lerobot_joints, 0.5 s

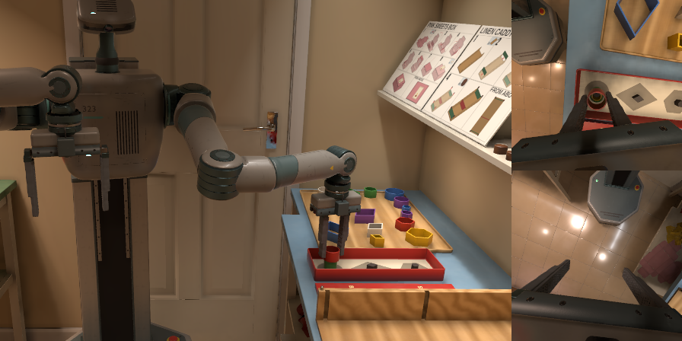R joints 105 33 -88 115 -74 94 -97, 510 -115 274, 0 0 -100, 0 100 0, 128. L joints 79 -8 92 112 102 91 76, 444 549 58, 0 0 -100, -1 100 0, 44. Torso joints 670. Base. Camera 1619 -95 694, -90 32 -30, 32 95 4
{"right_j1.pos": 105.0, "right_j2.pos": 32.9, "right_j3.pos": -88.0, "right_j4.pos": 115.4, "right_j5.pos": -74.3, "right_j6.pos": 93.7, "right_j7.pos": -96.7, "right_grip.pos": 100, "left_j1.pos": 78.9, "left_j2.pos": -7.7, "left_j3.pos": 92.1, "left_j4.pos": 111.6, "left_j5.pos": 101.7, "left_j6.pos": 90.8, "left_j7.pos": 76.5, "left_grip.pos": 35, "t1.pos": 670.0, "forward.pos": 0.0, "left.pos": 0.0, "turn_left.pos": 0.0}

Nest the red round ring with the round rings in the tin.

{"right_j1.pos": 105.0, "right_j2.pos": 32.9, "right_j3.pos": -88.0, "right_j4.pos": 115.4, "right_j5.pos": -74.3, "right_j6.pos": 93.7, "right_j7.pos": -96.7, "right_grip.pos": 100, "left_j1.pos": 76.5, "left_j2.pos": -7.8, "left_j3.pos": 94.4, "left_j4.pos": 110.5, "left_j5.pos": 104.9, "left_j6.pos": 89.0, "left_j7.pos": 77.2, "left_grip.pos": 30, "t1.pos": 670.0, "forward.pos": 0.0, "left.pos": 0.0, "turn_left.pos": 0.0}
